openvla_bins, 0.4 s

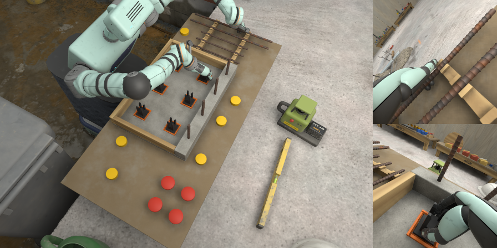R 85 -227 1234, 14 14 98, 87 46 -19, 22, tips 12 20 104, 18 54 105, 3 55 105. L 264 -458 1391, -5 55 84, -48 72 -50, 0, tips 54 -80 67, 20 -68 88, 4 -71 93. Base. Camera 1217, 0 -47 -88

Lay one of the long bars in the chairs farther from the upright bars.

128 127 126 128 128 128 76 127 112 132 129 139 131 127 134 130 128 128 127 128 128 128 0 128 128 128 128 130 127 128 139 122 128 128 128
